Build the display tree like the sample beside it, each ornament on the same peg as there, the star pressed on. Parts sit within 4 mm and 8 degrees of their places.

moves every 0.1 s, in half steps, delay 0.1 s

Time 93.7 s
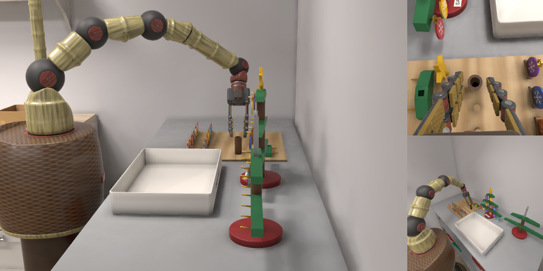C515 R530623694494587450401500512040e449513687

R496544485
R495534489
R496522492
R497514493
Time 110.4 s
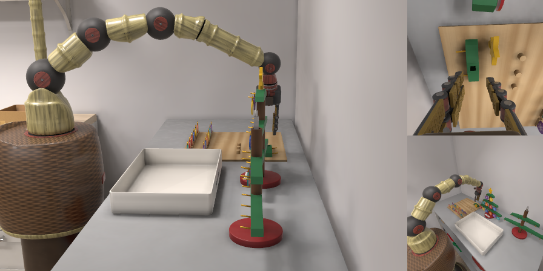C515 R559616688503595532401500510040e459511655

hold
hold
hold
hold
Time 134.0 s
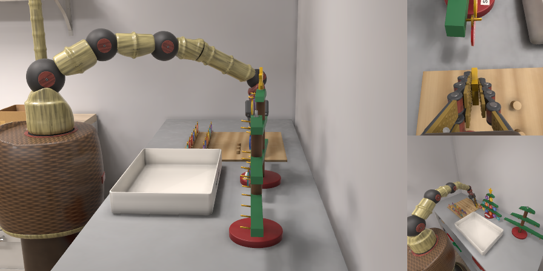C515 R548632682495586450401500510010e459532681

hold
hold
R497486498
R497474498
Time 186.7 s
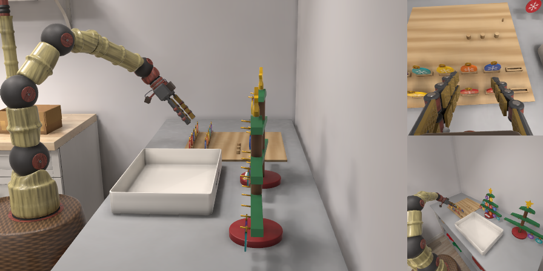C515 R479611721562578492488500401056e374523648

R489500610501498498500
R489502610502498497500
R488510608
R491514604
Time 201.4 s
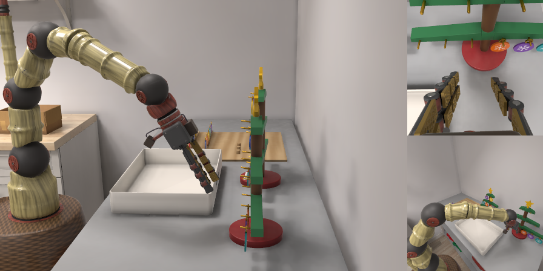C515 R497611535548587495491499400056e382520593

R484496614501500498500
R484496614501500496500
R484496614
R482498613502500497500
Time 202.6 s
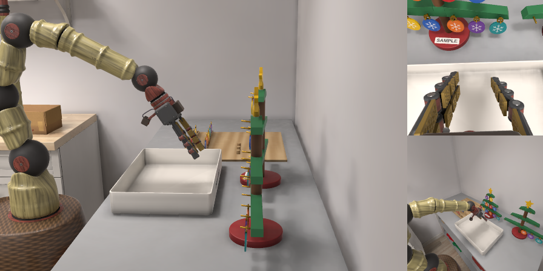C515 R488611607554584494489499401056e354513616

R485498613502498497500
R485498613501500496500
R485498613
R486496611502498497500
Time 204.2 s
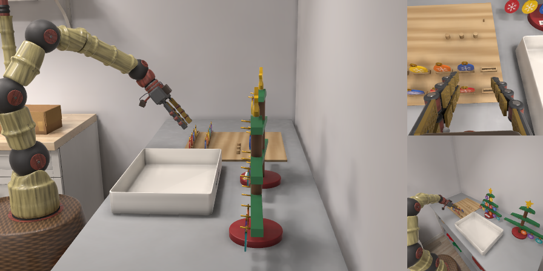C515 R476611702563578493489499401056e365519633

R486510608501500498500
R485514605502500497500
R486516597
R488516583
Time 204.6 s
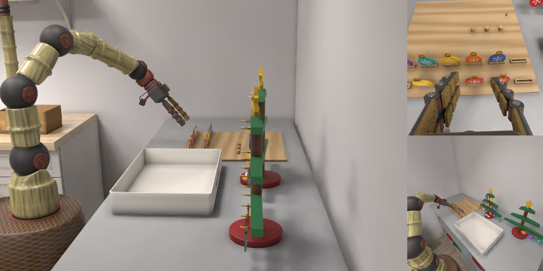C515 R473614726564577492488499401056e372523648

R490516565
R491512549
R495506533
R497502519
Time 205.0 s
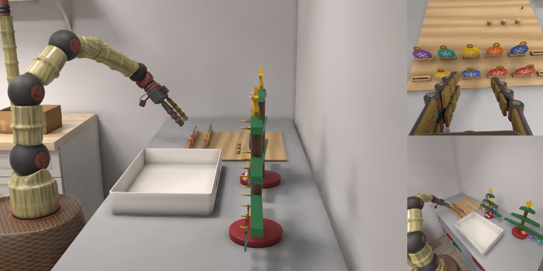C515 R471618739564577492489500401056e375528659

hold
R497496501
hold
hold
hold
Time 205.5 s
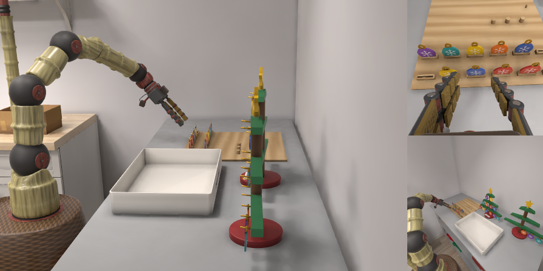C515 R471619741564577493489500401056e376529661

hold
R499496494
R500496493
hold
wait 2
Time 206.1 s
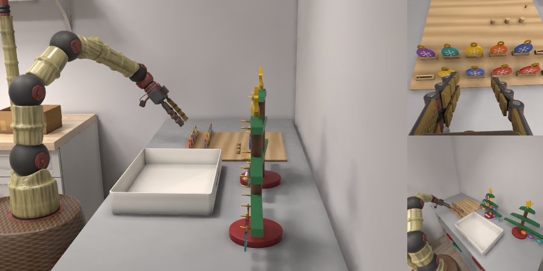C515 R471619740564577493489500401056e376529660

R502504497
R508514496
R518532495
R525544495
R528550494
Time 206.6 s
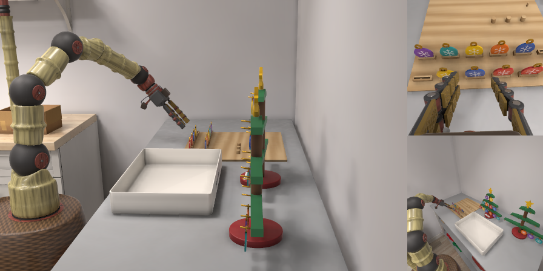C515 R473622740564577493489500401056e377530662

R529544496
R525534495
R518524495
R511514495
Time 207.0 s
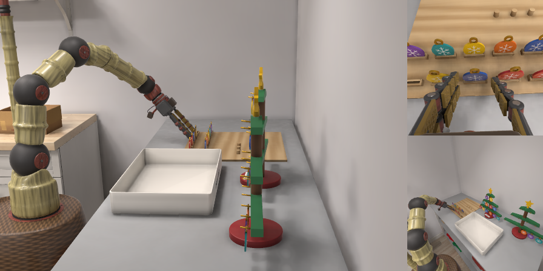C515 R479633740564577493489500401056e382535665

R508510496
hold
hold
hold
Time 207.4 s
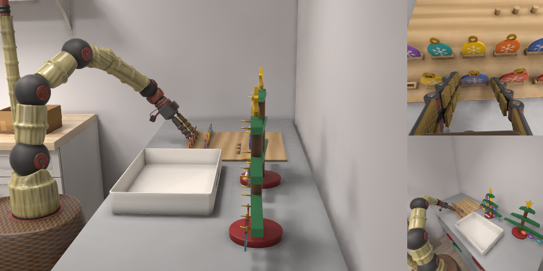C515 R481636739564577493489500401056e383536666

R498496499500500500488
hold
hold
hold
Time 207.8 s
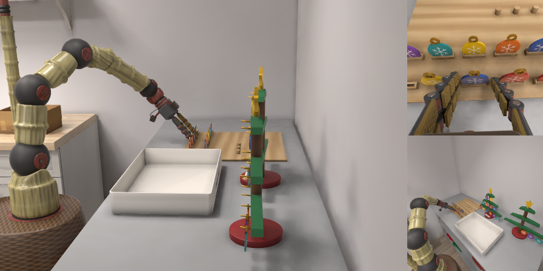C515 R481636739564577493489500401056e383536666

hold
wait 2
R499496497500500500496
hold
hold
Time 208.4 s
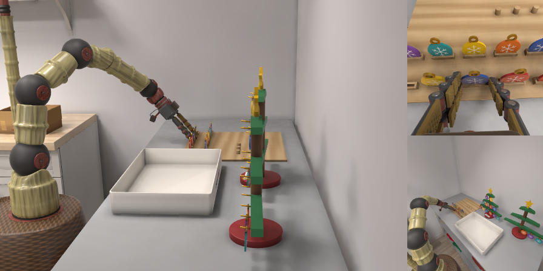C515 R482636739564577493489500401047e383536666

hold
R497486498
R497474498
R499460497
R499448497
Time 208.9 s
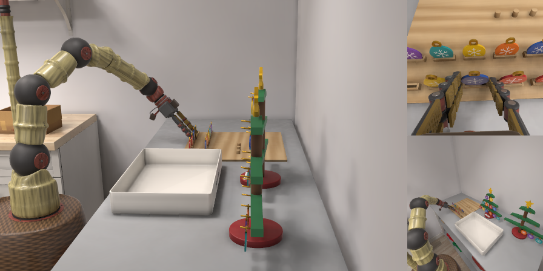C515 R481633739564577493489500401047e383535665

R499426497
R498408496
R498404489
R501410477
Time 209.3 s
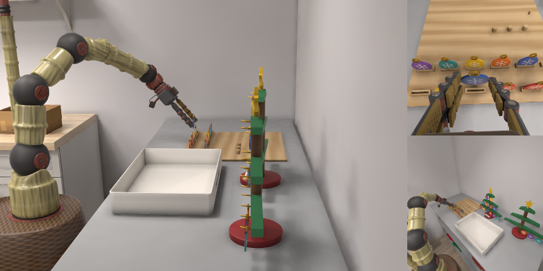C515 R481617739564577493489500401047e381531662

R505430453
R506454430
R509478407
R511492394501502503500
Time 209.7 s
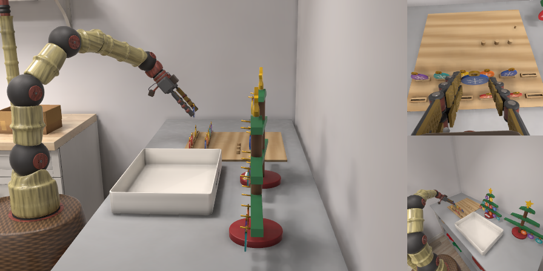C515 R483605728564577493489500401047e377525653

R511502387
R511502387
R509502389499500502500
R511500390
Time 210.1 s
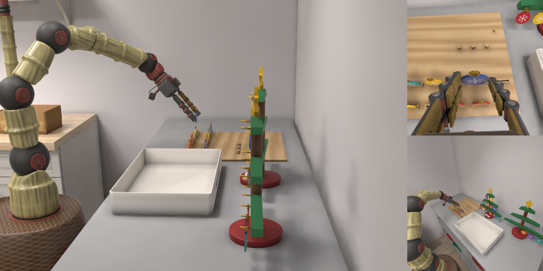C515 R485606705563578494489501401047e372520640

R511500390499502502500
R511502387499502502500
R511502387499502502500
R511500387499502502500
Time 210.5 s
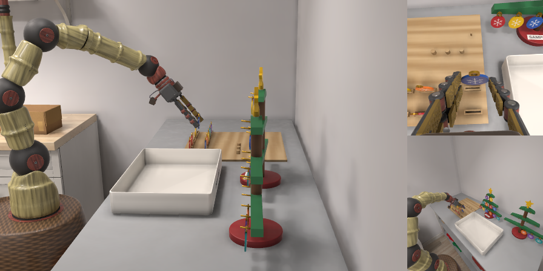C515 R488607682562579494489501401047e366517629

R509500389499502502500
R509502389499502502500
R511502390499502502500
R512500388499502502500
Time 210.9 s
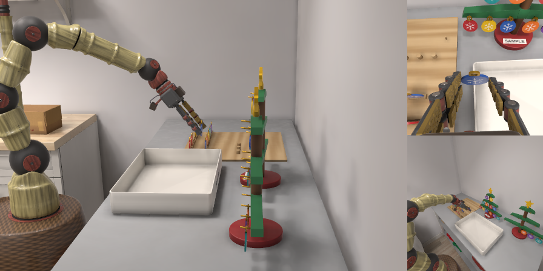C515 R491608658561579493488501401047e360516622

R512500388499502502500
R511500387499502502500
R511502387499502502500
R509502389499502502500
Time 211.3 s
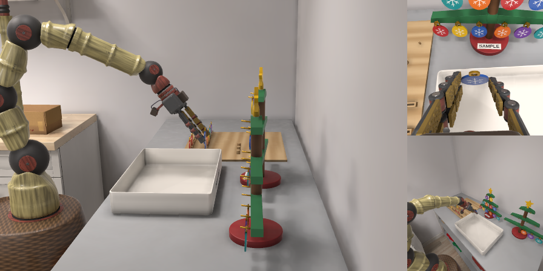C515 R494609635559580493488501401047e358515618

R509500389499502502500
R511500387
R511502387499500502500
R511504387
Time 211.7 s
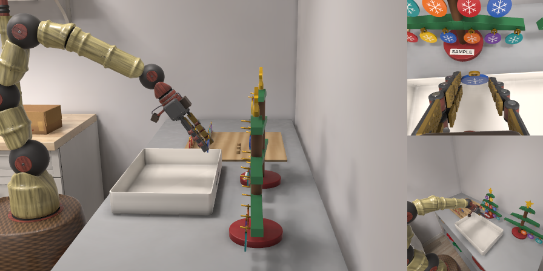C515 R496609612558581493487501401047e358514616

R512502388499502502500
R511502390498502503500
R511500390
R509502389499502502500
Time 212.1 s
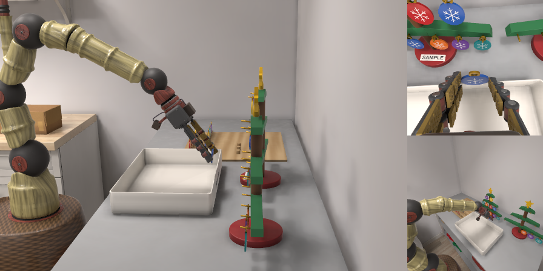C515 R499611589556582493487501401047e364514613

R509500389
R509502389499502502500
R511502390
R511504390499502502500
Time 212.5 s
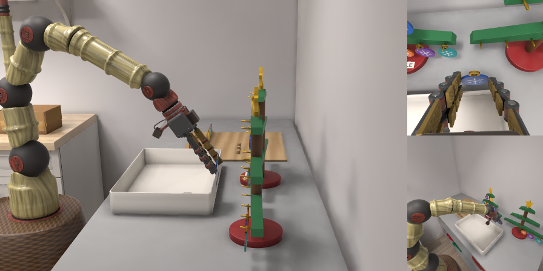C515 R502611565556583493487501401047e372516607

R513512394
R514522399
R516534415497502501500
R517540435
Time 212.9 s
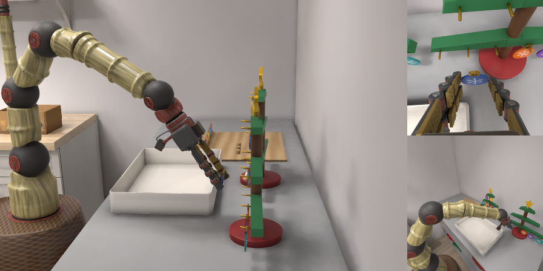C515 R505615542555583493486501401047e381519598

R516540455
R513534470
R507522483
R502512489
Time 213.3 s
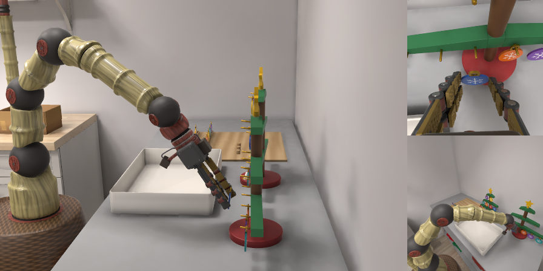C515 R509624533554584492486500401047e389524591

R499502497500500500500
hold
hold
hold
hold
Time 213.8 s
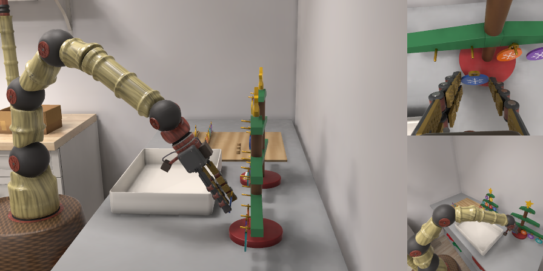C515 R509626532554584492486500401047e390525589

R498496503
R497496505
hold
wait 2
R504496501
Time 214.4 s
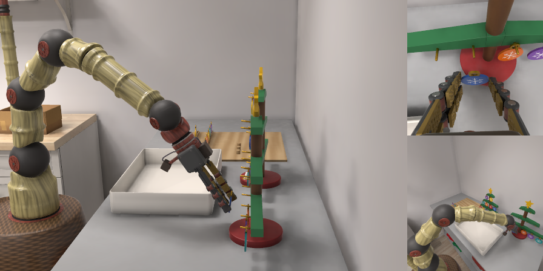C515 R509626533554584492486500401047e390525590

R513496499
R521496497
R524498497499500497500
R524496497
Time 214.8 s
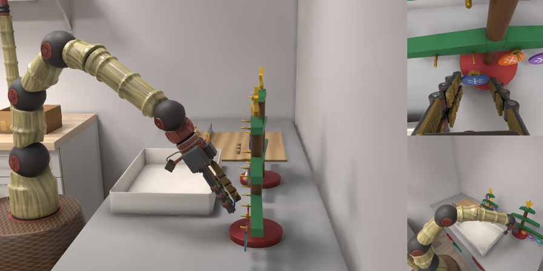C515 R513626532554584492486500401047e392526589

R520498499
R517496499
R516498501
R512500501
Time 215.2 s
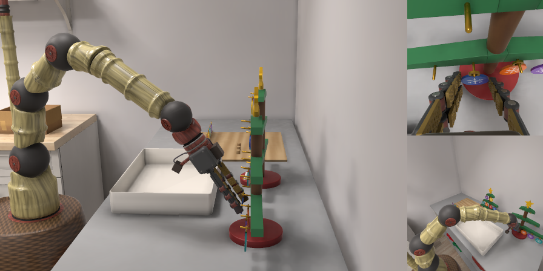C515 R517626531555583492486500401047e396528587

R507500500
R503498499
hold
hold
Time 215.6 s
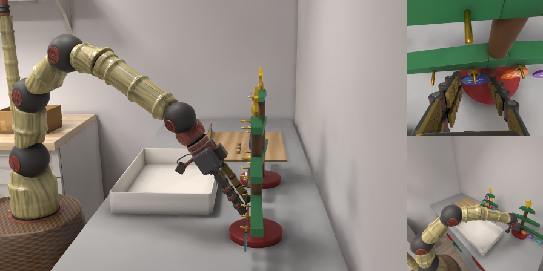C515 R519627531555583492486500401047e397529587

R498496503
R498496503500500500510
R499496502500500500506
hold
hold
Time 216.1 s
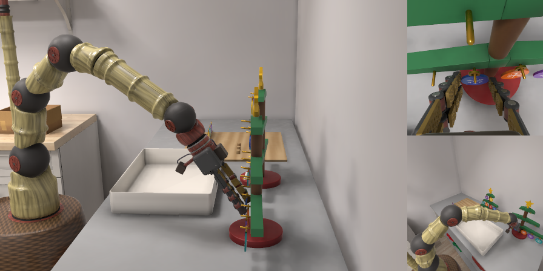C515 R519627531555583492486500401047e397529587

hold
hold
hold
hold
R492490502
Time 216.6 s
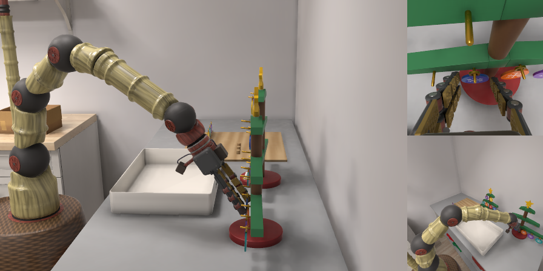C515 R519627531555583492486500401053e398529587

R485480504
R475470505
R467462507
R450458510
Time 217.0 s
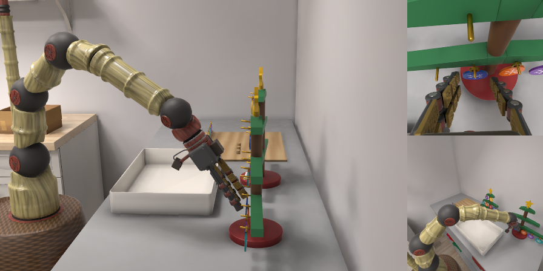C515 R516623532555583492486500401053e395527588

R436454520500500500503
R432456541
R439460563
R455474585500498500500
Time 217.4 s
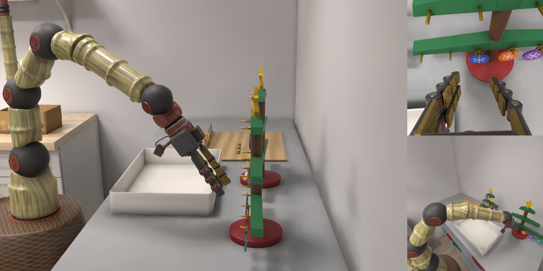C515 R504614538556583492485500401053e383521594

R470486603
R481496612
R484496614501500498500e459492540
R484496614e459494535
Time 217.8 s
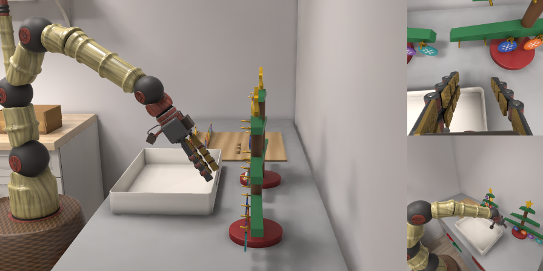C515 R498612559556582492486500401056e372516605

R482496613501498498500e462494532
R485494613e466492526
R485498613501498498500e468496522
R485498613e471496519
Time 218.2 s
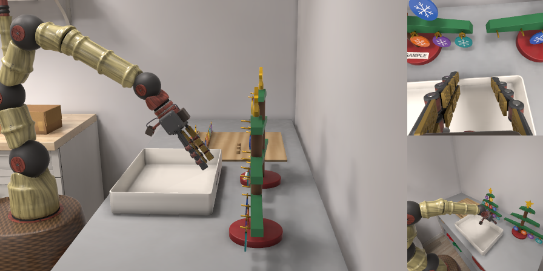C515 R495612583557581492486500401056e363515612

R485496613501498498500e474498517
R485494613e479498513
R485498613e483500511
R485496613501498498500e487502508
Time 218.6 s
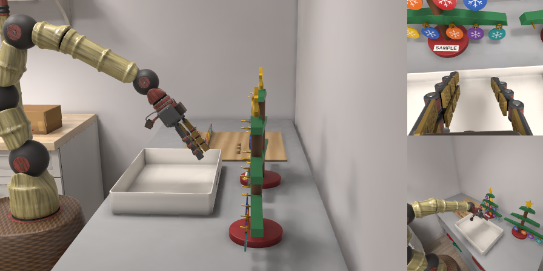C515 R492612607558581492487499401056e356514616

R485498613
R483496611502498497500
R484496610
R484498610
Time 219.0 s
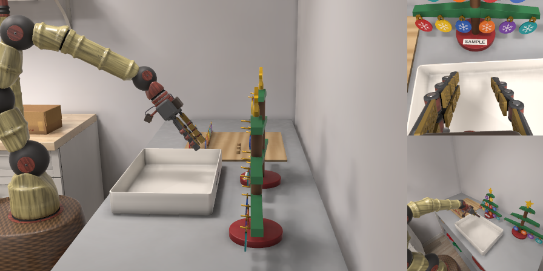C515 R489612630560580492487499401056e353515617

R486498611
R486498611501498498500
R486496611
R484496610
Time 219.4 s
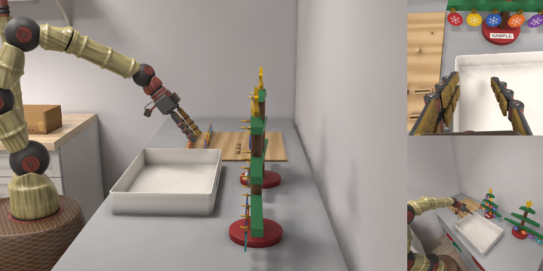C515 R486612654561579492487499401056e355516619

R486498611503498499500
R486498611502498497500
R484496610
R486496608
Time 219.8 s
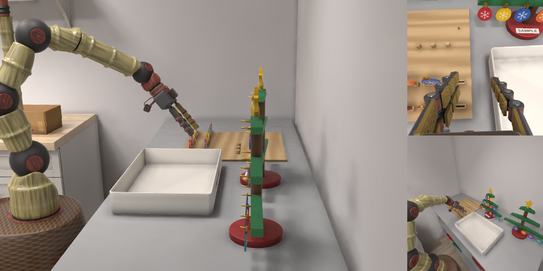C515 R483612678562578492488499401056e361518625

R486496608503498499500
R486498608501498498500
R484496610
R484496610501498498500
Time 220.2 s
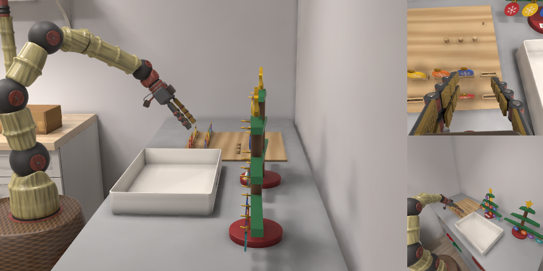C515 R480612702562578492488499401056e367520635

R484496610502498497500
R486500608
R486506608
R486510608
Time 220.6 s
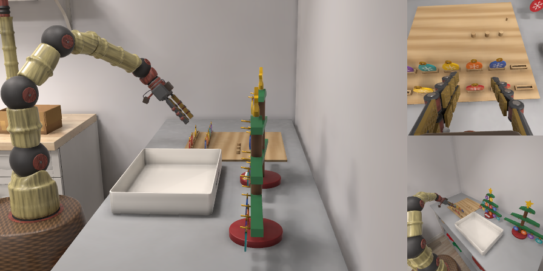C515 R477612725563577492488499401056e373524648

R485512605501498498500
R486516594
R487516580
R491514564
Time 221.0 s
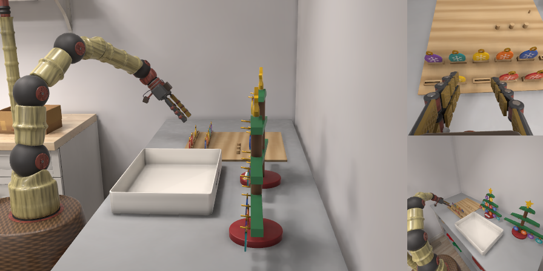C515 R474616747564577492489499401056e378531664

R493512550
R495506533
R495500518
R497498505
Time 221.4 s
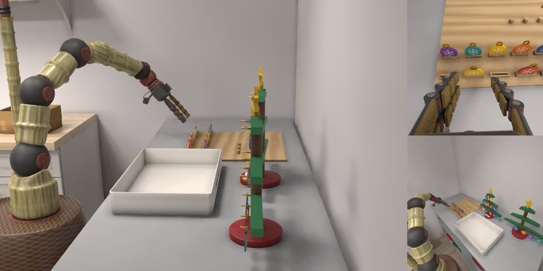C515 R473619757564577492489499401056e380536672

hold
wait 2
R498496499
R499498497
R502504497
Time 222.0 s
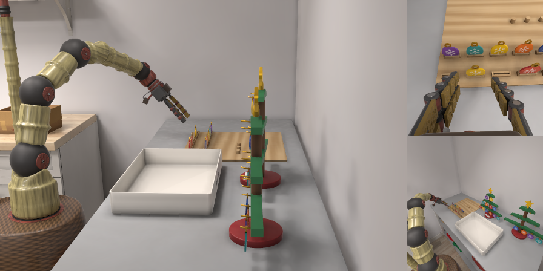C515 R473619758564577493489500401056e380537673

R508512496
R518528495
R526542493
R531550494
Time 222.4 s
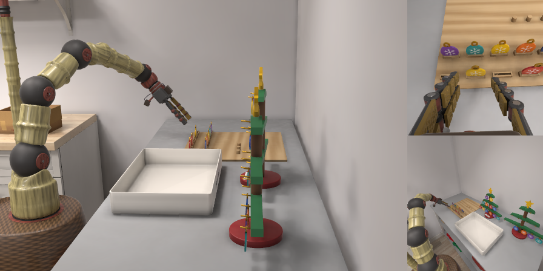C515 R475622757564577493489500401056e381538674

R528544494
R523534494
R519524493
R512514496
